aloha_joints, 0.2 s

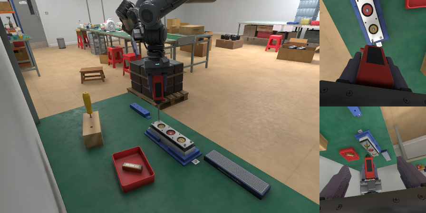R joints 23 26 -50 125 -72 -40 64, 303 54 313, 12 64 -76, -98 18 0, 94. L joints 79 52 -111 110 -65 -16 30, 387 276 219, -1 0 -100, 91 -42 -1, 46. Torso joints 643. Base. Camera 769 883 515, -48 -74 -47, -83 55 -2
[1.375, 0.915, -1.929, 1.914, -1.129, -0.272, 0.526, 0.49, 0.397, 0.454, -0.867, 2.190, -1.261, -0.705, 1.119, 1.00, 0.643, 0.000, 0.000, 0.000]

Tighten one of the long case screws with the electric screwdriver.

[1.358, 0.914, -1.938, 1.910, -1.107, -0.296, 0.520, 0.39, 0.400, 0.455, -0.867, 2.194, -1.267, -0.704, 1.128, 1.00, 0.642, 0.000, 0.000, 0.000]
